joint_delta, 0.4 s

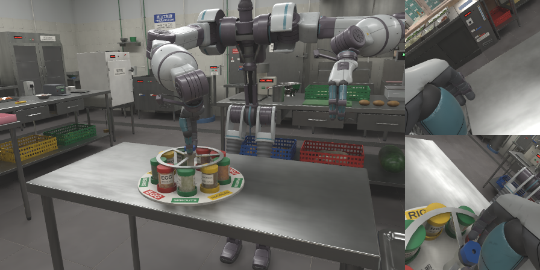R joints 96 8 -105 53 109 -107 -157, 722 -22 131, 0 1 -100, -93 -38 0, 50, tips 21 23 153, 30 93 155, 6 93 154. L joints 62 87 -58 123 57 -54 45, 578 440 248, 0 0 -100, -100 0 0, 75, tips 21 -11 153, 30 -105 155, 6 -106 155. Torso joints 539. Base. Camera 1666 423 445, -89 -37 -25, -38 92 -3

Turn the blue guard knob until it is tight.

R502498498499497500503490t500506500i500493500m500493500 L500500500500500500500501t500500500i500500500m500500500 B500500500
